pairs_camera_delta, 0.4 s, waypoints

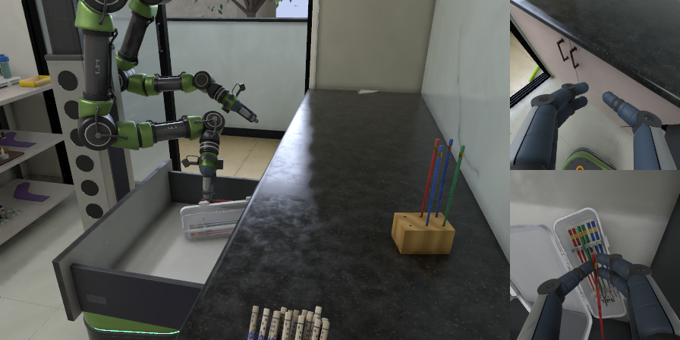R -151 91 1286, -5 95 30, 3 -30 95, 2, tips 0 -10 145, 12 10 146, -12 10 146. L -7 -204 1594, 72 47 51, 35 39 -85, 20, tips 0 20 145, 12 -18 147, -12 -18 147. Base. Camera 727, -1 -91 -42

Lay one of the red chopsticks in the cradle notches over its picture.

R: position x=-25 y=+38 z=-42 rotation rx=-26.5 ry=-12.5 rz=-6.1 grip=-2 thumb thumb_x=+0 thumb_y=+7 thumb_z=-3 index index_x=+0 index_y=-6 index_z=-3 middle middle_x=+0 middle_y=-6 middle_z=-3 | L: position x=+0 y=+1 z=-1 rotation rx=+0.1 ry=+0.0 rz=+0.0 grip=-1 thumb thumb_x=+0 thumb_y=+0 thumb_z=+0 index index_x=+0 index_y=+0 index_z=+0 middle middle_x=+0 middle_y=+0 middle_z=+0 | base forward=+0 left=+0 turn_left=+0.0
